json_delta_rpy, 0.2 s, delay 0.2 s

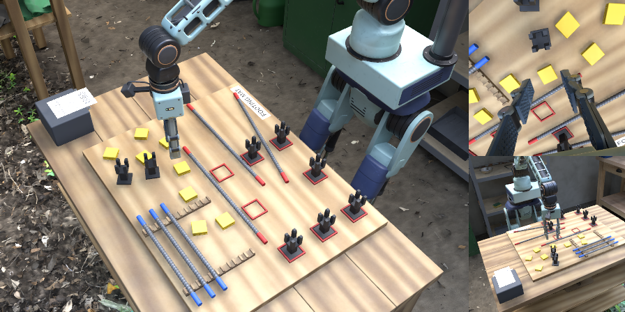R 633 -52 970, -1 0 -100, -34 -94 0, 47. Base. Camera 1027 765 1893, -39 -55 -73, -82 57 0

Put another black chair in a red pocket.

{"arm": {"position": {"x": 15.7, "y": -6.5, "z": -2.2}, "rotation": {"roll": 0.0, "pitch": 0.0, "yaw": -0.7}}}
